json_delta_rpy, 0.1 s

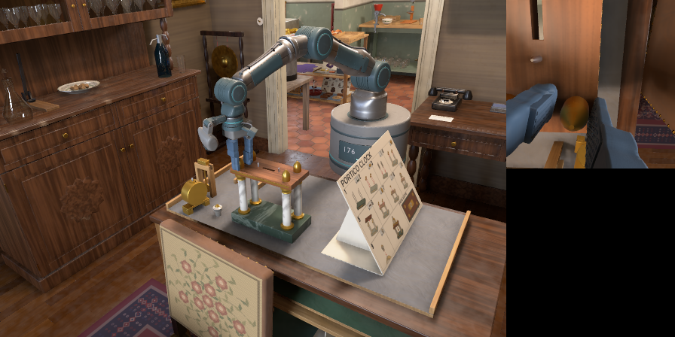R 744 -176 235, 0 0 -100, 96 -26 0, 35. Base. Camera 1615 543 796, -71 -54 -45, -58 82 -6

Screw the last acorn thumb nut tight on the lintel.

{"arm": {"position": {"x": -0.2, "y": 2.3, "z": -0.2}, "rotation": {"roll": -0.1, "pitch": -0.1, "yaw": 11.6}}}
